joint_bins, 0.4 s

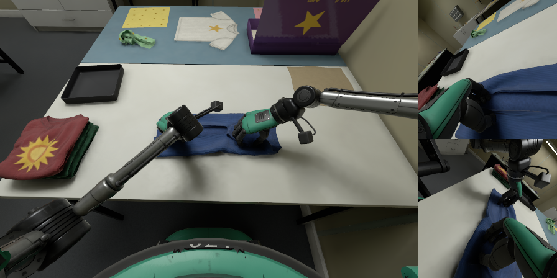R joints 86 56 -109 102 115 -39 -62, 426 -130 799, 0 2 -100, 4 100 3, 31, tips 14 23 124, 21 70 126, 4 70 125, -13 71 122, -28 72 109. L joints 26 20 -47 110 -11 -101 78, 459 99 798, 3 1 -100, -82 -57 -3, 31, tips 15 -24 124, 21 -70 125, 4 -70 125, -12 -71 122, -28 -73 109. Torso joints 258. Base. Head 0 51. Camera 121 0 1298, 54 0 -84, 0 -100 0

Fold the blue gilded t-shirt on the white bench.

131 131 123 137 116 139 149 83 128 128 128 128 128 128 128 128 128 128 128 128 128 128 128 131 131 130 126 134 137 119 86 128 128 128 128 128 128 128 128 128 128 128 128 128 128 128 128 128 128 128 128 128
